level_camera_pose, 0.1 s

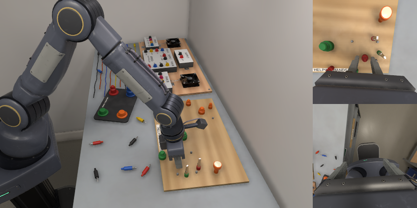R -433 347 240, 0 100 0, -90 0 -44, 110. L 51 635 467, 14 99 0, 3 0 -100, 35. Base. Camera 671, -2 64 76, 100 3 0
R392587310500600500410500456110 L513659367514599500503500400035 B500500500

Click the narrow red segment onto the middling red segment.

L513659367514599500503500400000
